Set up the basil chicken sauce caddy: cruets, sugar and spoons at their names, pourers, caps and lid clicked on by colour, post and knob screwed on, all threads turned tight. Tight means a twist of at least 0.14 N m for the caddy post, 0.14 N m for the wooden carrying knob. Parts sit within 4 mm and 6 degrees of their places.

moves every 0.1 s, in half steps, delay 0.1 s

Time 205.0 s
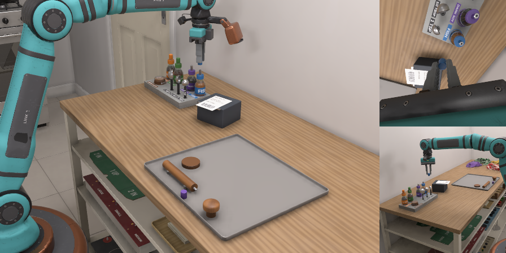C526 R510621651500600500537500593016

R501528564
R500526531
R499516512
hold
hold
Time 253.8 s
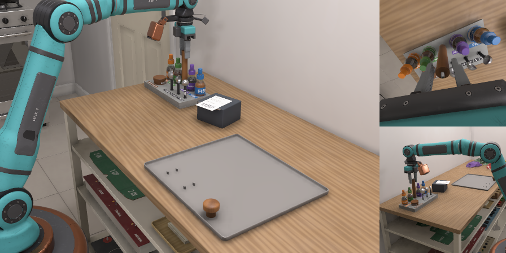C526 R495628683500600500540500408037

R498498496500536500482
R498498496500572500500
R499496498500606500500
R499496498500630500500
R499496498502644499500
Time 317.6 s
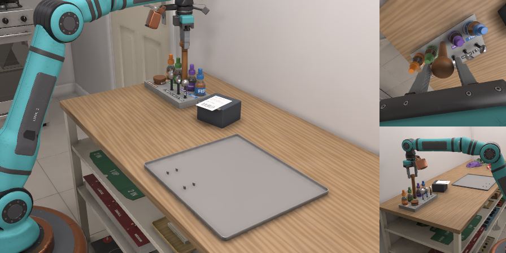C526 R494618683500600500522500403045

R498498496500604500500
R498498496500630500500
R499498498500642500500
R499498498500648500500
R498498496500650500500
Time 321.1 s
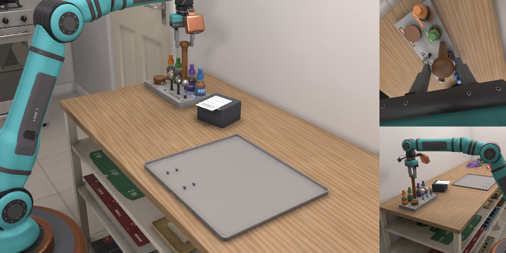C526 R494618683500600500589500547050

R499498498500352500500
R498496496502352499500
R498496496502350499500
R498496496502350499500
R499496498500350500500
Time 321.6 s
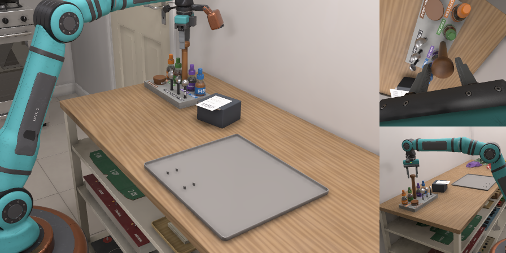C526 R494618683500600500511500599050

R499498498500350500500
R499496498500352500500
R498496496500352500500
R498496496500352500500
R498496496500350500500
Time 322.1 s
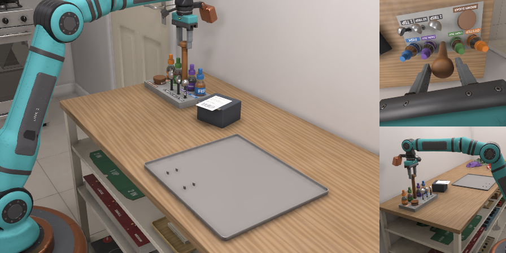C526 R494618683500600499424501565050

R499498498501350502500
R499498498501350502500
R499498498501350502500
R499496498500352500500
R498496496500352500500
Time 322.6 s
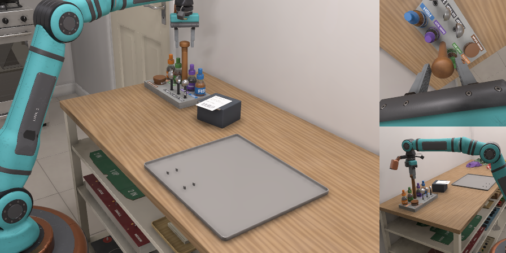C526 R494618683500600500404500473050

R498496496500352500500
R498496496500350500500
R499496498500350500500
R499496498500350500500
R499498498498356501500
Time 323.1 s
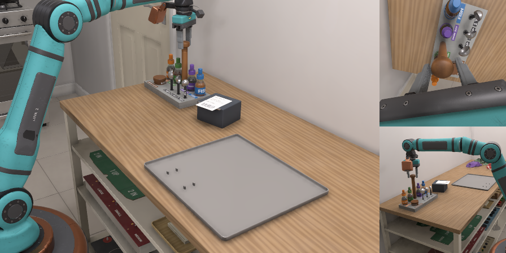C526 R494618683501600500468500405050

R499498498498380501500
R499498498498408501500
R499496498500444500500
hold
hold
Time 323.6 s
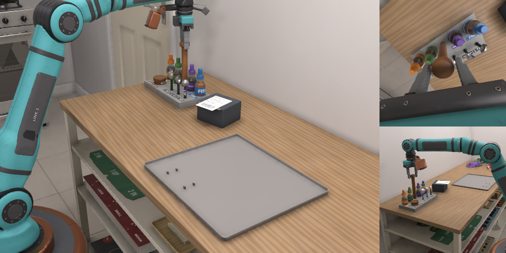C526 R494618683500600500527500404050

hold
hold
hold
R496498497500516500500
R498498496500536500486
R498498496500574500500
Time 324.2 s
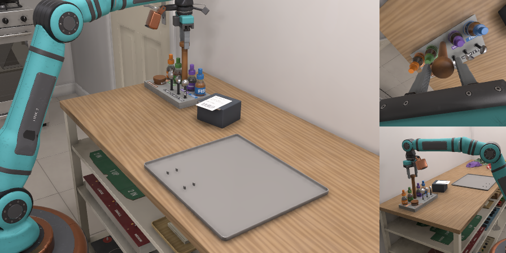C526 R494618683500600500522500403049

R499496498500608500500
R499496498500634500500
R499496498500648500500
R498496496502652499500
R498496496502654499500
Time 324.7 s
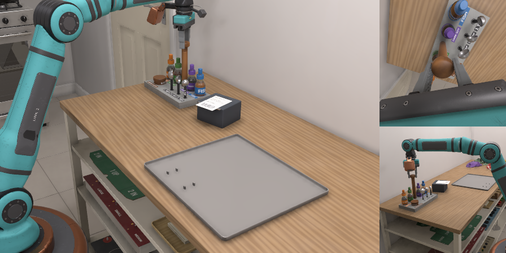C526 R494618683500600500445500417040

R498496496502654499500
R498496496500656500500
R498496496500656500500
R498496496500656500500
R498496496500656500500
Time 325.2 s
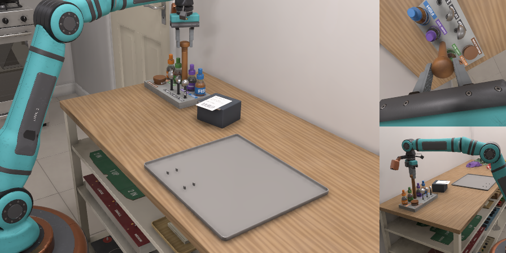C526 R494618683500600500400500503040

R498496496500654500500
R498496496500654500500
R498496496500654500500
R496496497500656500500
R496496497500656500500
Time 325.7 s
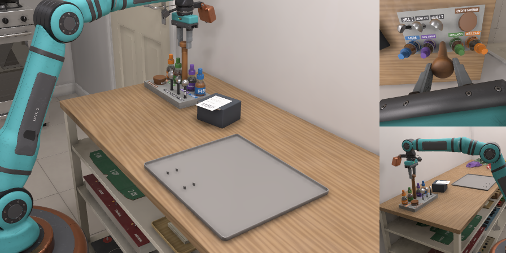C526 R494618683500600500449500586040

R496496497500656500500
R496496497500656500500
R496496497500654500500
R498496496500654500500
R499496498500654500500
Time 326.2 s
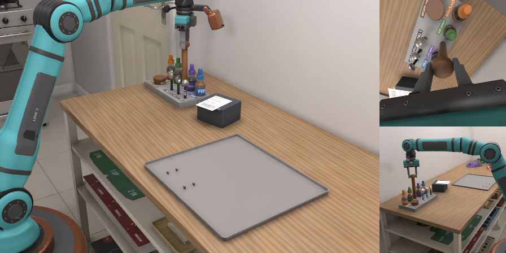C526 R494618683500600500547500589040

R499496498500656500500
R497496499500656500500
R497494499500652500500
R498496496500628500500
R498496496501600502490
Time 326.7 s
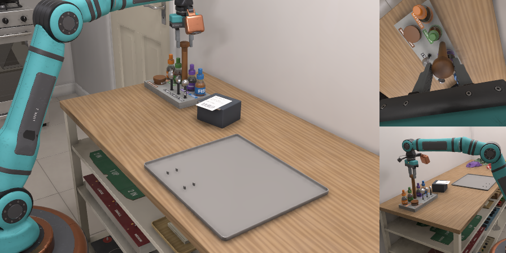C526 R494618683501600500599499511041

R498496496501574502500
R498496496501558502500
R498496496500550500500
R498496496500542500500
R498496496500530500500
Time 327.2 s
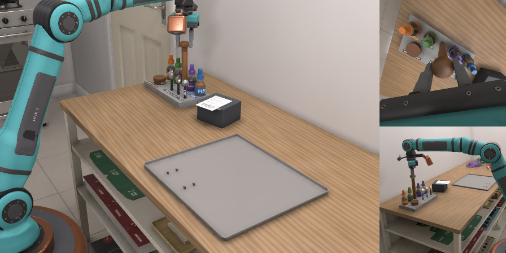C526 R494618683500600500596500473040

hold
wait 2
R499496498500506500500
hold
hold
R499496498500506500514
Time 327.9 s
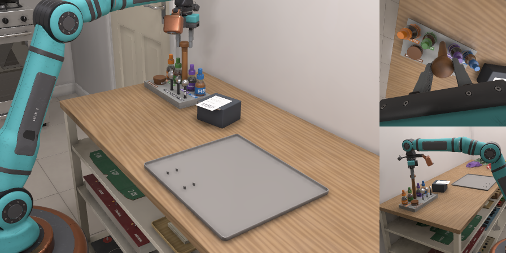C526 R494618683500600500594500467040

hold
hold
hold
hold
hold
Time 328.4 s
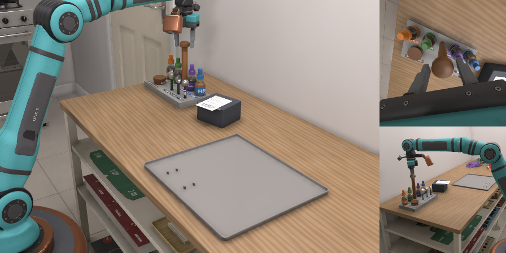C526 R494618683500600500594500465054

R496480497
R496462496
R487440488
R477428476
R454424454
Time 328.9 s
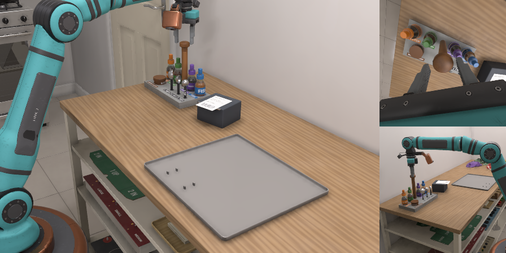C526 R493612682500600500593500464054

R431426429500500500516
R409434409
R400442398
R400456398
R406472406
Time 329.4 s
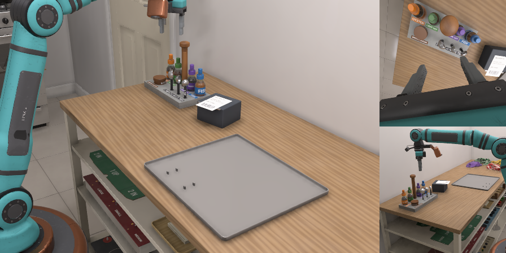C526 R478600667501600500593500464070

R424492424
R445508445
R468512467
hold
hold
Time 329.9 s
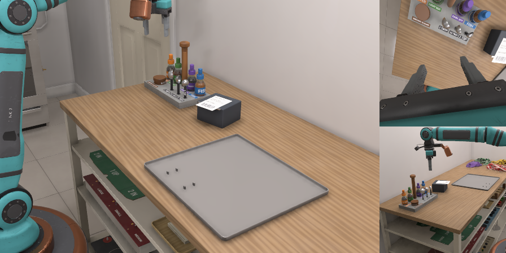C526 R468600657500600500593500464070

hold
hold
R498498496
hold
hold
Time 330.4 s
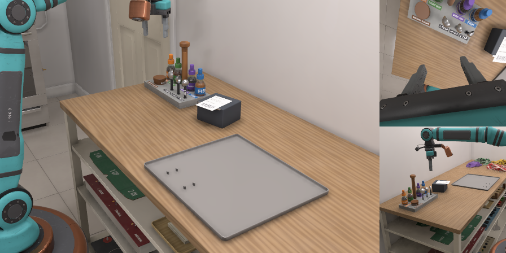C526 R467601657500600500593500464070

hold
hold
hold
hold
hold
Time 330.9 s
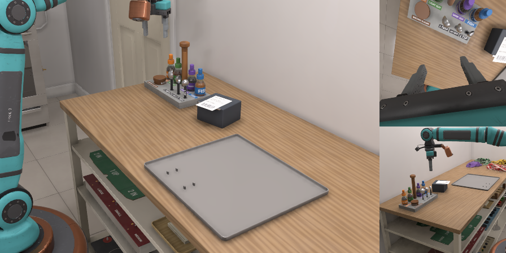C526 R467601657500600500593500464070

done
